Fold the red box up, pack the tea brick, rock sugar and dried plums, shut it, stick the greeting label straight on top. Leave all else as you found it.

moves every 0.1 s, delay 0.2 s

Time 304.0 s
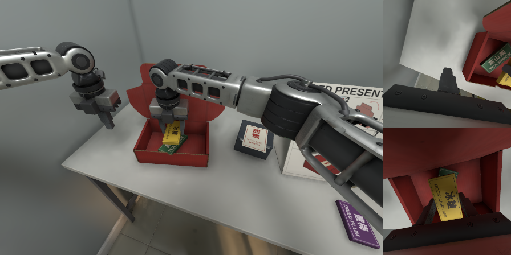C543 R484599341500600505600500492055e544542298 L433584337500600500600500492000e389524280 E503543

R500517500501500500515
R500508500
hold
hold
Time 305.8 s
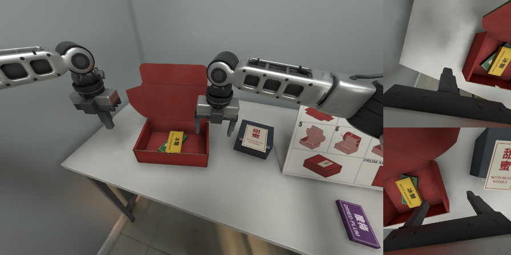C543 R525588332501600506599500486092e590535291 L433584337500600500600500492000e389524280 E503543

R553504461500503500500
R552504460499503499500
R552504460499503499500
R552504460499503500500
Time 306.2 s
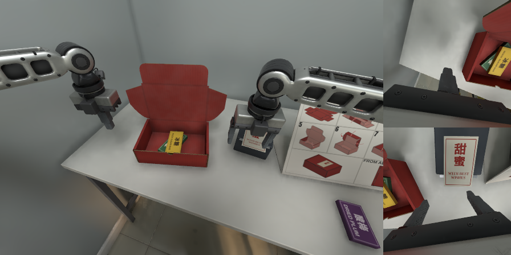C543 R549588318500600506598501481092e612535274 L433584337500600500600500492000e389524280 E503543

R553504460499503500500
R553504459499504500500
R552505460499504500500
R552507462499503500500
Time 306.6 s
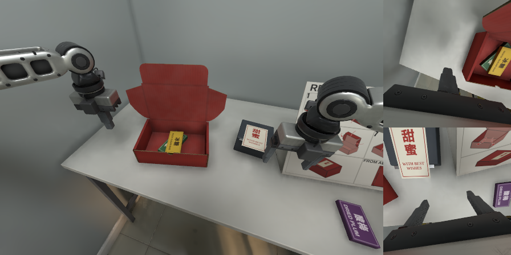C543 R571590301501600506597500477092e627534247 L433584337500600500600500492000e389524280 E503543

R553511464499503499500
R554514465499503499500
R554515466500503500500e493489438
R550514469500503500500
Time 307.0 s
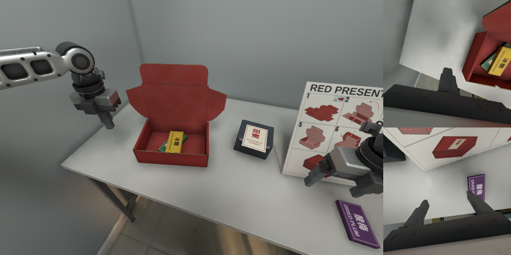C543 R593593285501600505596500472092e630529218 L433584337500600500600500492000e389524280 E503543

R531509481
R512504493
hold
hold
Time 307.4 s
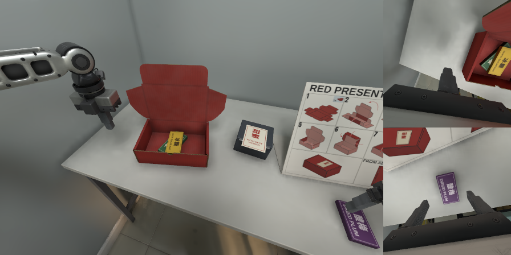C543 R610598274501600505595501469092e627527203 L433585337500600500600500492000e389524280 E503543

R500516501500500500495
R501531502500499500491
R501534502
R501527501500499500497
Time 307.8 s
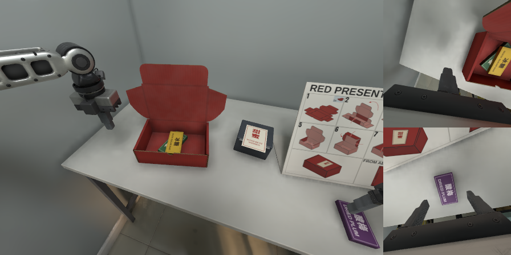C543 R610601274501600505595500469092e627527204 L433585337500600500600500492000e389524280 E503543

R501520501
R500513501500500500492
R500507500
R500502500501500499468
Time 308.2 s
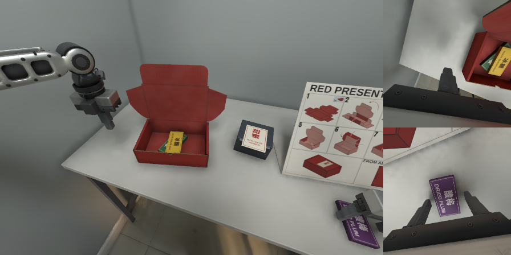C543 R610613275501600505596500471080e629527210 L433585337500600500600500492000e389524280 E503543

hold
R500500500500500500500
R500500500
hold
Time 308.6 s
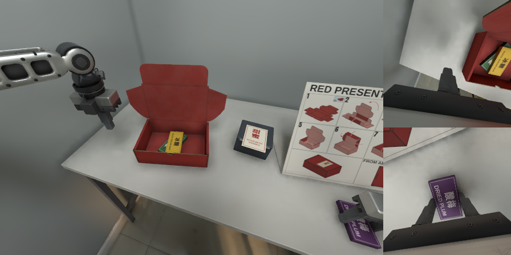C543 R610615275502600505596500470055e629528210 L433585337500600500600500492000e389524280 E503543

hold
R500497500
R500486500
R500474500
R500469500e497500485
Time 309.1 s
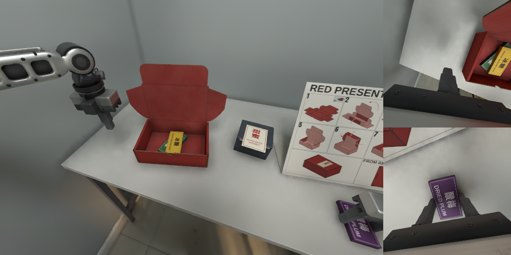C543 R610614275502600505596500470055e629527209 L433585337500600500600500492000e389524280 E503543

R500470500
R500481500
hold
hold
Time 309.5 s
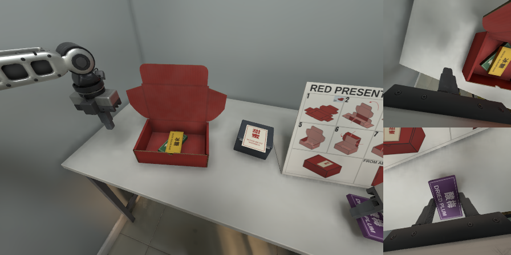C543 R610603275502600505596500470055e628527205 L433585337500600500600500492000e389524280 E503543

hold
hold
R479490512500499500500
R458481525500498500500
R448477531500497500500
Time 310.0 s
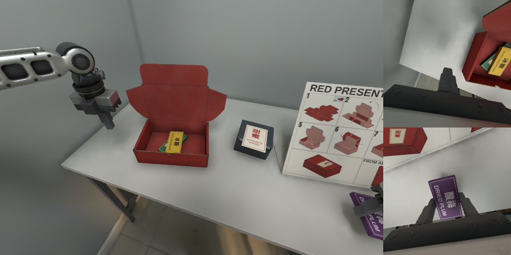C543 R610601275502600505596500470055e627527205 L433585337500600500600500492000e389524280 E503543

R449478530500497500500
R450481531500497500500
R450485533500497501500
R450491536500497501500e486506569
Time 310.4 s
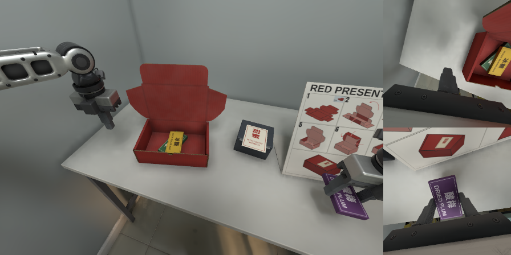C543 R591592286502600505597500474055e631531224 L433585337500600500600500492000e389524280 E503543

R450496538e479502569
R450498539501497500500e471503566
R450497539501497500500e467504560
R450498538500497501500e462503555
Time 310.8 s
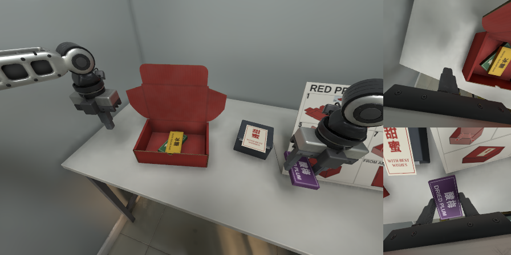C543 R567588303501600505597500478055e622533260 L433584337500600500600500492000e389523280 E503543

R451498539500497500500e460501549
R451497539501497500500
R450498538501497500500
R448499533501497501500
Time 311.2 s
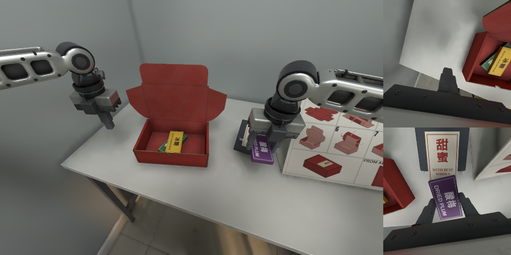C543 R549587318501600504598500482055e609534278 L433584337500600500600500492000e389524280 E503543

R445501527501497501500
R442503521501497501500
R440504517501497500500e443500520
R439505515501497500500e441499515
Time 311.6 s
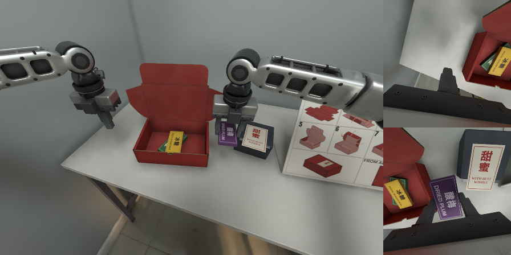C543 R526586332501600505599500486055e588535293 L433584337500600500600500492000e389524280 E503543

R439505515501497500500e438498510
R439505515501497501500
R443506514501497501500
R464519509
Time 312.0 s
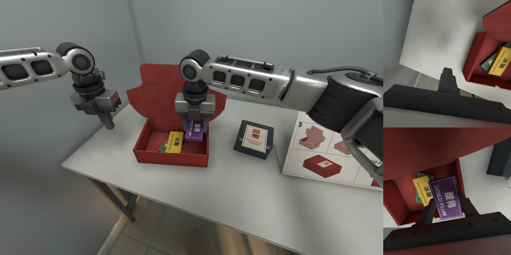C543 R497588339501600504600499490055e555534300 L433584337500600500600500492000e389524280 E503543

R488532504
R501535502
R502529501
R501521501
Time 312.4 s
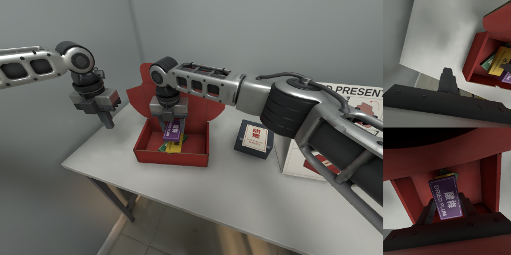C543 R484598342501600505600500492055e544540298 L433584337500600500600500492000e389524280 E503543

R500514500500500500514
R500507500
hold
hold
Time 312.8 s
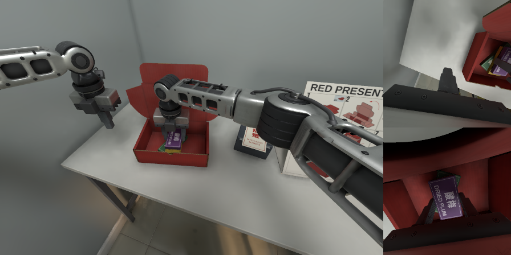C543 R485605342500600505600500492066e543543298 L433584337500600500600500492000e389524280 E503543

hold
hold
R500477498e504485503 L500474503500514500536
R502456496501498500497e512474505 L502448506500529500540
R509458494503489502500 L509438505501535500540
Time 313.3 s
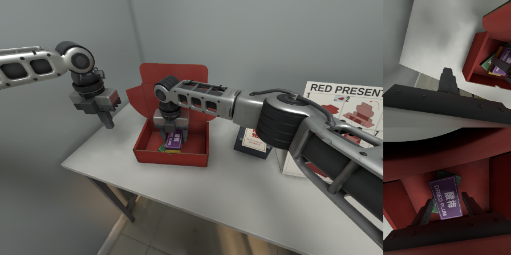C544 R485603342500600505600500492069e544542298 L433581337500600500599500485008e390523280 E503543

R517476493504478504496 L518445501500536501521
R524488494505470505500 L533454496500536501500
R527493493506466506496 L546462494500535500500e524480516
R528495492507464507500 L549469503500535500500e532482521
